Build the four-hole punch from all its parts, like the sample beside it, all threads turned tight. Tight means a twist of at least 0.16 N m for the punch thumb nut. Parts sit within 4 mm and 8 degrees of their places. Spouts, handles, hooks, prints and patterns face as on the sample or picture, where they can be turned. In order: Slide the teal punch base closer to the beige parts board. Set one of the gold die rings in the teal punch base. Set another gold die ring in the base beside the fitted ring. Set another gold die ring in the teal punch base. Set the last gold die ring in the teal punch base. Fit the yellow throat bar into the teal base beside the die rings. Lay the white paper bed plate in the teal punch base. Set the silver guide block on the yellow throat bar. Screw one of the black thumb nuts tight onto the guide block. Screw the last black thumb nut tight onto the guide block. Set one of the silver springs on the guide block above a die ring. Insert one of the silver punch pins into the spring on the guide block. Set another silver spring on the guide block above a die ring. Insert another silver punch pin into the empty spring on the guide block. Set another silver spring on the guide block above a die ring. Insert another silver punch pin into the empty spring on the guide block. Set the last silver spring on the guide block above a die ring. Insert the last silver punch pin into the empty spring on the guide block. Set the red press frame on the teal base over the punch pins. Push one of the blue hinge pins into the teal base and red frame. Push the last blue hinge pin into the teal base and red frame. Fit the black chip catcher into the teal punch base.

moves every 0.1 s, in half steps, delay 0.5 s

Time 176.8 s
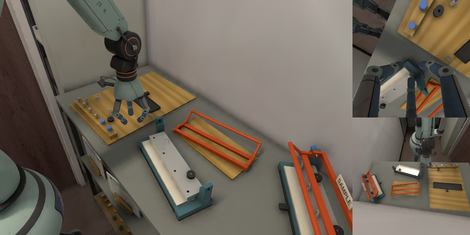C539 R462628406500600498569501572038t500473646i523514646m476513647e428496366

R465528536500462500500
R463528536500462500500
R465526536500462502500
R465526534502464502500
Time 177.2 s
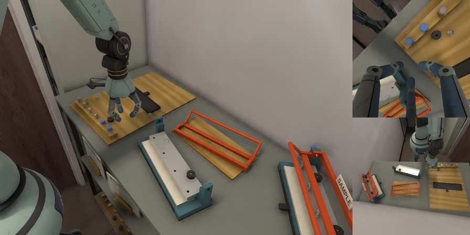C539 R454632414500600499546501589038t500473646i523514646m476513647e426498372

R467526531502466500500
R473520527500470500500
R480516522500478500500
R487510513500486500500
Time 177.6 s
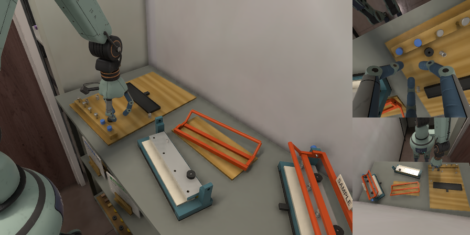C539 R446638422500600499518501598038t500473646i523514646m476513647e425502379

R492504505500494500500
R496502502
hold
hold
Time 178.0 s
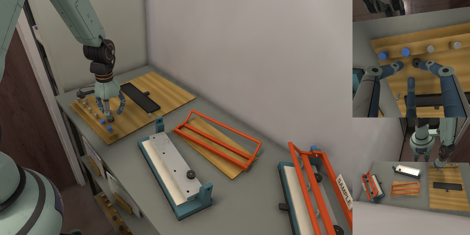C539 R439643429500600499492501600038t500473646i523514646m476513647e423506386

hold
hold
R500504500502498500500
R500510500
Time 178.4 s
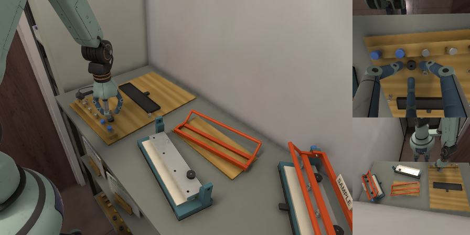C539 R437645431500600499485501599038t500473646i523514646m476513647e423507388

R500518500
R500524500500500502500
R500522500
R502514500
R500506500
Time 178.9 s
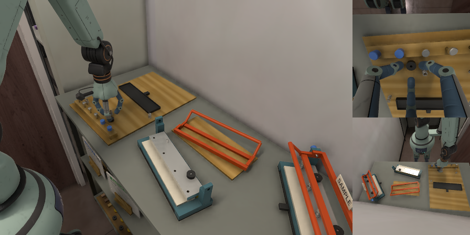C539 R437646431500600500485500599038t500473646i523514646m476513647e423508388

R500502500
hold
Rt500504500i496498500m504498500
hold
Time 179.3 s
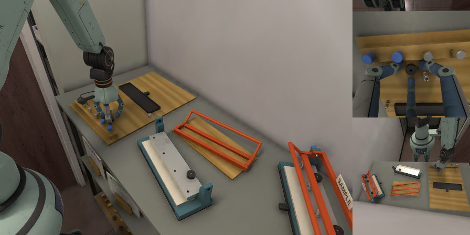C539 R437650431499600500485500599038t500473646i523514646m476513647e424510391

Rt500504500i496498500m504498500
Rt500504500i496498500m504498500
Rt500504500i496498500m504498500
Rt500504500i496498500m504498500
Rt500504500i496497500m504497500
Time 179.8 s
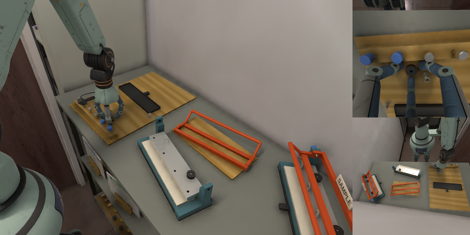C539 R437651431499600500485500599035t500474646i522513646m478513647e424511391

Rt500504500i496497500m505497500
Rt500503499i496497498m504497498
Rt500507496i490494494m510494494
Rt500512493i484491490m516491490
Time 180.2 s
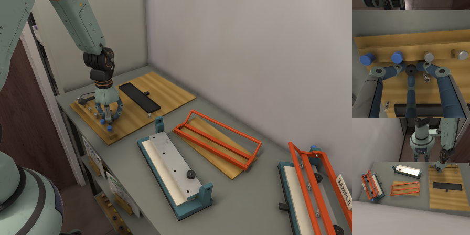C539 R437650431499600500485500599025t500480646i518510646m482510647e424511391

Rt500513494
Ri486492492
hold
hold
R500498500
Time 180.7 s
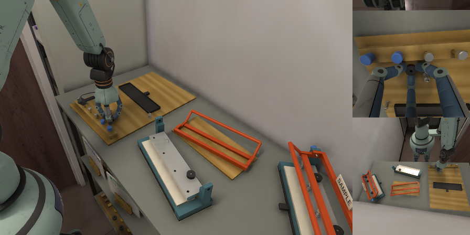C539 R437650431499600500485500599021t500481647i516509647m484509647e424511391

R500494500
R500486500
R504478498500498500500
R511462491500494500500
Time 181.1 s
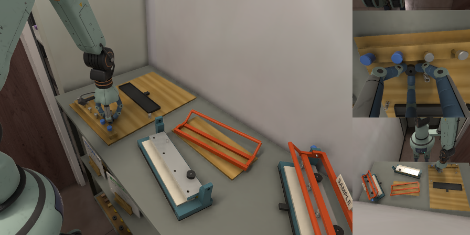C539 R437650431499600500485500599019t500482646i515509646m485509646e424511391

R521448486500490500500
R534436474500482500500
R547430467500476500500t500512494i487490492m514491492
R556428462498474498500
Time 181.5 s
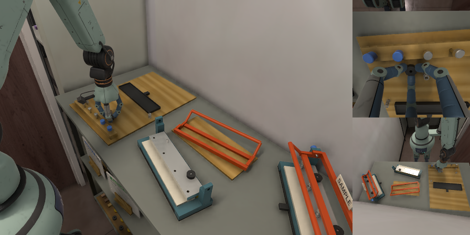C539 R437648431499600500484500599019t500482646i515509646m485509646e424510390

R560434458498472498500
R570446453498470500500
R575462448498472500500
R579480446498472498500
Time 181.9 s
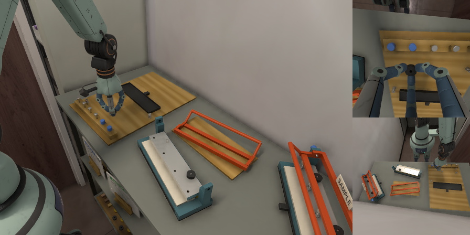C539 R443636427499600501474499597019t500482646i515509646m485509646e423503382

R585494441498470498500
R586506439498470498500
R587512441498470498500
R585518443498470498500
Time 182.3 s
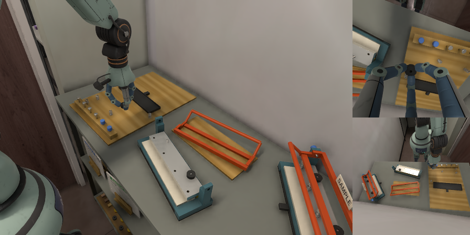C539 R457623417499600500454500589019t500481646i515509646m485509646e424496369

R577524446498472498500
R562522458498478498500
R547518469500484498500
R526512481500490498500
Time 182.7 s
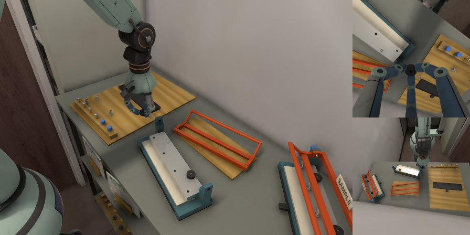C539 R476622404500600499436500576019t500481646i515509646m485509646e430496364

R513504491
hold
hold
hold
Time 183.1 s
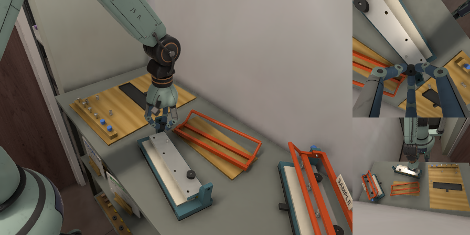C539 R491627394500600499422501563019t500481646i515509646m485509646e439500362

hold
hold
R500508500t500513494i487491493m513490492
R498516500
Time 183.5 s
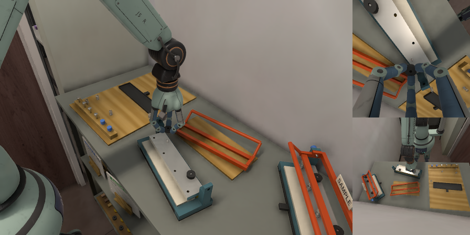C539 R494628392501600499420501561019t500481646i515509646m485509646e442501361

R498530498
R498538498
R498534498500500498500
R498524500
R500518500
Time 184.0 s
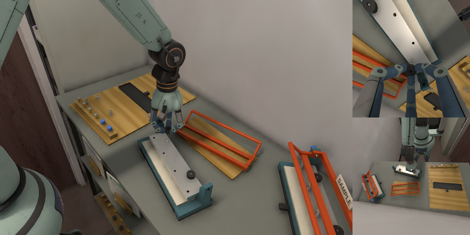C539 R494629392501600499421502561019t500481646i515509646m485508646e442502362

R500514500
R500508500
R500504500
Ri488490493
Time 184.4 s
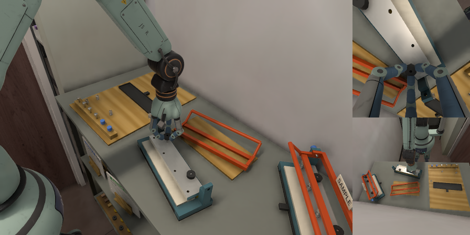C539 R493636391502600498421502561019t500481646i515509646m485508646e445504364

hold
hold
R500500500502544500500
R500500500502590500500t500512495i489491494m512491493
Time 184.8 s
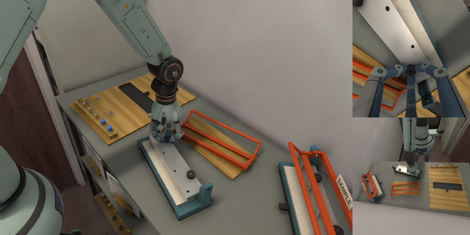C539 R493638391502600498421502561019t500481646i515509646m485508646e447506365

R500500500502604500500i490491494
R500500500502606498500t500511495m512492494
R500500498502604498500
R500500498502606500500m511492494
R500500500502606500500
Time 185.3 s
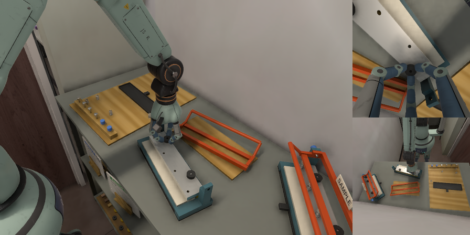C539 R493638392502600499437502577019t500481646i515508646m485508646e447506365

R500500500502606500500
R500500498502606498500
R500502498502608498500
R500500500502604500500
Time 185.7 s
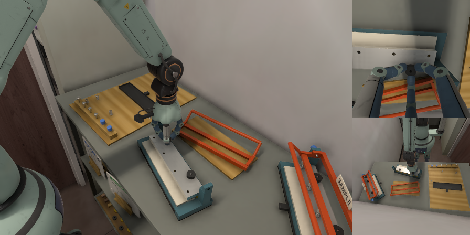C539 R493638392502600499512501599019t500481646i515508646m485509646e447506365

R500500498502608500500
R500502498502606498500
R500500500502604498500
R500500500502608498500
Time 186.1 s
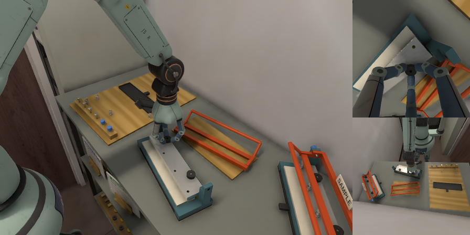C539 R494639391502600498579499561019t500481646i515508646m485509646e447506365

R500502500502606498500i490492494m511491493
R498502500502604498500
R500500500502606498500
R500500500502604498500
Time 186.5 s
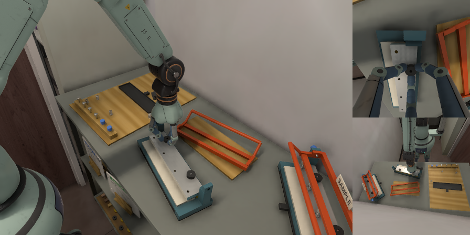C539 R494639391501600498599498485019t500481646i515508646m485509646e447506365

R500502500502608498500
R500502500502606498500
R500500500502604498500t500508496i492494496m508493496
R500500500502606500500t500503499i497498499m503498499
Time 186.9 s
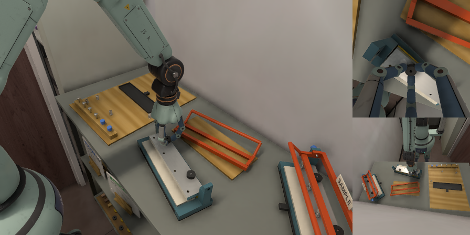C539 R493639391502600498558498418019t500481646i516508646m485508646e447506365

R500502500502592500500t500499500i501501500m499501500
R500502500500516500500t500497500i503502500m497502500
R500500500498434500500
R502500500498398500500
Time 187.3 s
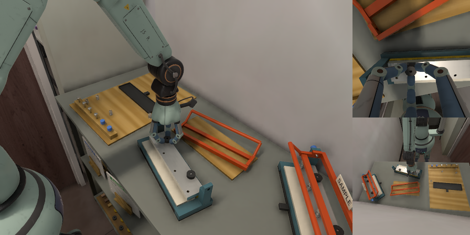C539 R493639391502600498481499402019t500481646i515508646m485508646e447506365

R502500500498388500500
R500500500498390502500i501501500m498501500
R500500500498392502500t500499500i501501500
R502500500498390502500i501501500
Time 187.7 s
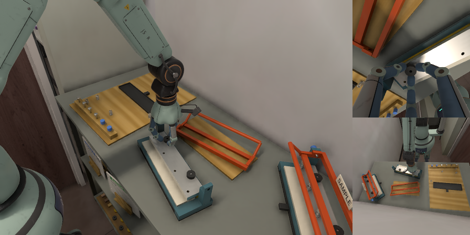C539 R493639391501600499449499414024t500479646i517510646m483510646e447506365

R502500500498390502500
R500500502498392500500
R500500502498392500500
R500500500498388502500
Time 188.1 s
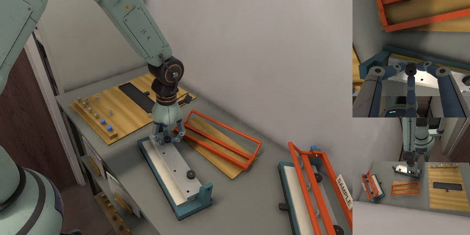C539 R493639391501600498530498405027t500478646i519511646m481511646e447506365

R500500500498390502500i501500500
R500500502498390502500
R498500502498388502500
R498500500498390502500
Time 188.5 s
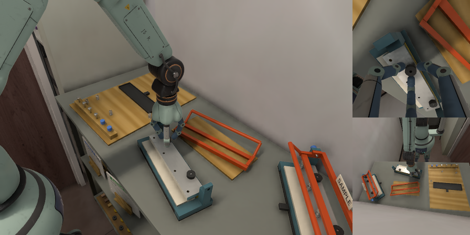C539 R494639391502600498590498457029t500477646i519511646m480511646e447506365

R500500500498392500500
R500500500498392500500
R498500500498390502500
R498500500498392502500
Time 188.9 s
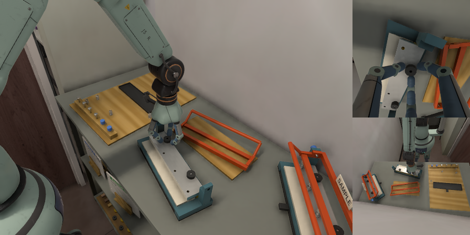C539 R494639391501600499592499539030t500477646i520511646m480511646e447506365

R500500500498390500500
R500500500498388500500
R500500500498388500500
R500500500498390502500
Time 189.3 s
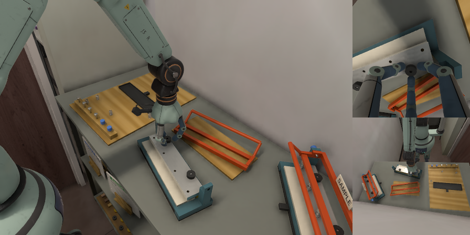C539 R493639391502600499533501594030t500477646i520511646m480511646e447506365

R498500498496390502500
R500500498498392500500
R500500498498390500500t500504500i496498500m504498500
R500500498498388500500
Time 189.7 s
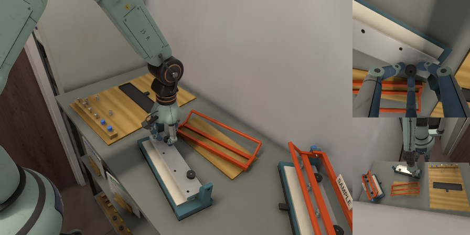C539 R493639391502600499452502588030t500477646i520511646m480511646e447506365

R500500500498396502500
R500500500498436502500t500498500i496498500m504498500
Rt500498500i496498500m500501500
hold
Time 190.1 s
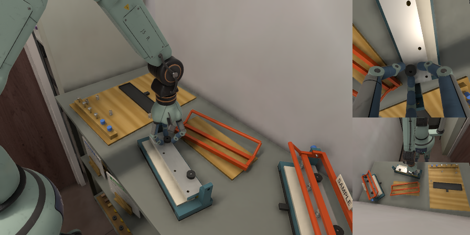C539 R493639391502600499403502524030t500477646i520511646m480511646e447506365

Rt500503500i498499499m504498499
Rt500507498i493496496m509495496
Rt500511496i488493493m514492493
R500500502502506500500t500507497i491495495m510494495
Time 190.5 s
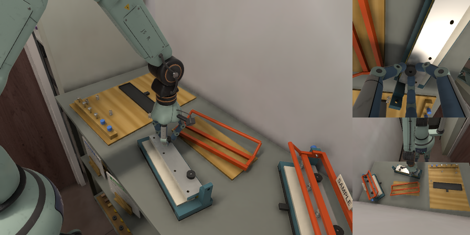C539 R493639391501600498406500465023t500479646i516509646m483510647e447506365

R500500502502546498500
R500498500502588498500m508494496
R500498502502604500500
R502500502502610500500t500508497i490494495m510493495
R502500500502612498500t500509496i488494494m512492494
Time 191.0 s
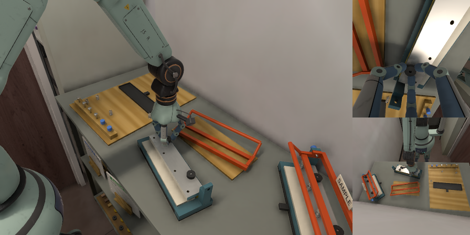C539 R493639391501600498406500465020t500480646i515508646m485510646e447506365

R500500500502610498500t500509496i488493493m512491493
R500500500502608500500
R502500500502610500500
R502498500502608500500i489493494m513492493
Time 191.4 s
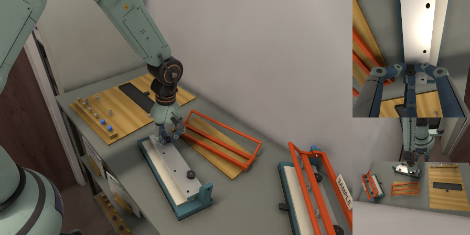C539 R493639391501600499402502518020t500480646i515508646m485510646e447506365

R502498500502608498500
R502500500502610498500
R502500498502612500500
R502498498502612500500
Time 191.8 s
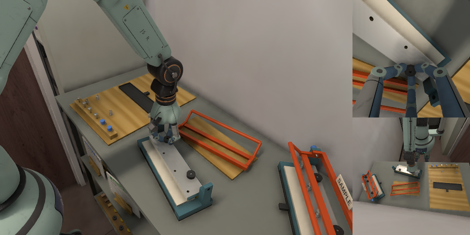C539 R493639391502600499448502586019t500481646i514508645m485509646e447506365

R500498498502610498500
R500500498502608498500
R500500498502608500500
R500498498502610500500
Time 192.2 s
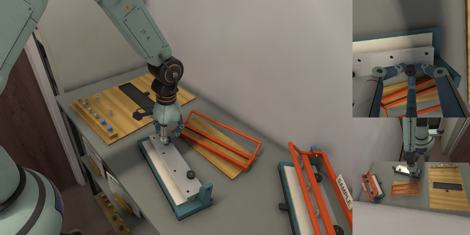C539 R493639392502600499528501596019t500481646i514508646m485510646e447506365

R500498498502610498500
R498500498502612498500
R498500498502610498500
R498498498502610498500
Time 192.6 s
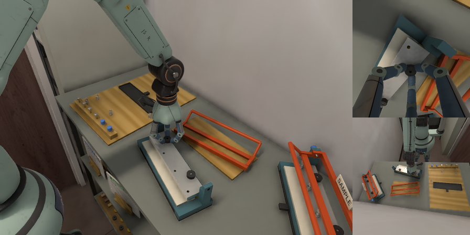C539 R494639391502600499590499543019t500481646i514508646m486510646e447506365

R498498500502610498500
R498500500502610500500m512490493
R498500500502610500500
R498498500502608498500
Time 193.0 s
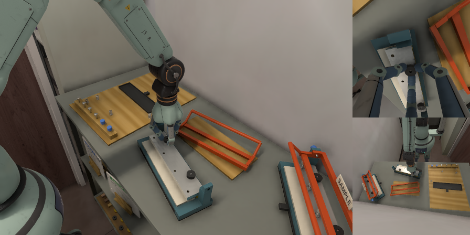C539 R494639391501600499593498462019t500481646i514508646m486510646e447506365

R498498500502612498500t500507497i491495496m509493495
R498500500502610498500t500502499i497498499m503498499
R500500502502596498500t500499500i501501500m499501500
R500498502500518500500t500497500i503502500m497502500
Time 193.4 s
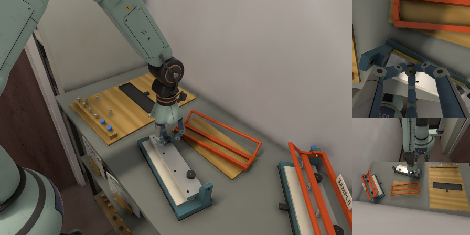C539 R493639391501600499533498406019t500481646i515508646m486510646e447506365

R500500500498434502500
R502500500498398502500
R502500500498390500500t500501500
R500500500498388500500t500501500i501500500m499500500
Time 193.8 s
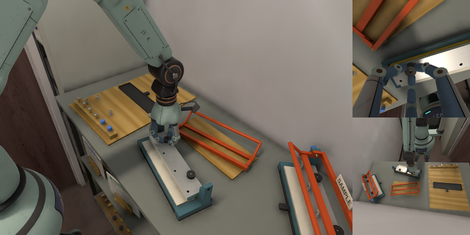C539 R493639391502600499453500412020t500480646i515508646m485510646e447506365

R500500500498390502500i502501500m498500500
R502500500498390502500t500499500m498500500
R502500500498390502500
R500500500498390502500m499500500
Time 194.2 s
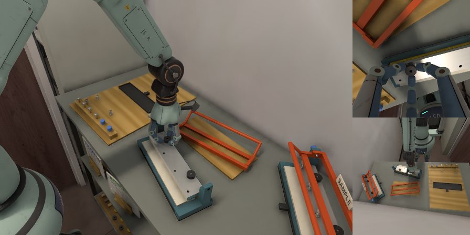C539 R493639391501600499477499403026t500477646i517511646m483511646e447506365

R500500502498390500500
R500500502498390500500
R500500500498390502500
R500500500498392502500
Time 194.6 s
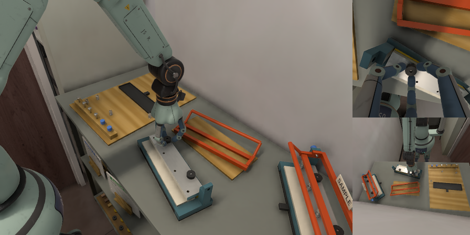C539 R493639391501600499557498418028t500478646i519511646m481511646e447506365

R500500500498390502500
R498500502498392502500
R498500502498390502500
R500500500498390500500
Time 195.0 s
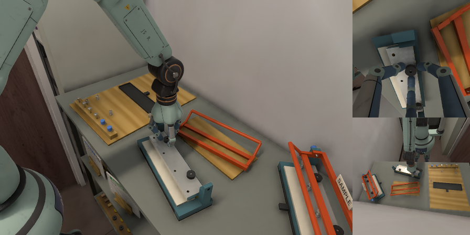C539 R494639391502600498599498488029t500477646i519511646m480511646e447506365

R500500500498388500500
R498500500498390500500
R498500500498390502500
R500500500498392502500
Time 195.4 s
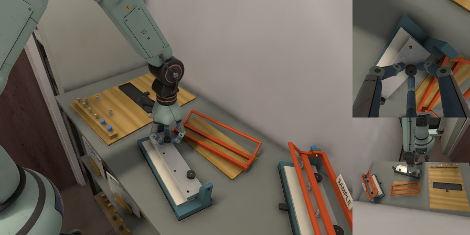C539 R493639391501600499576500565029t500477646i519511646m480511646e447506365

R500500500498392500500
R500500498498392500500
R500500498498392500500
R500500498498388500500
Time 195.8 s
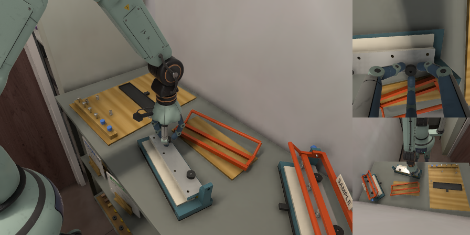C539 R493639391502600499502501600029t500477646i519511646m480511646e447506365

R500500500496390500500t500504500i497498500m504498500
R500500500496390502500
R500500500498398502500m504498500
R500500498500436500500t500498500i497498500m504497500
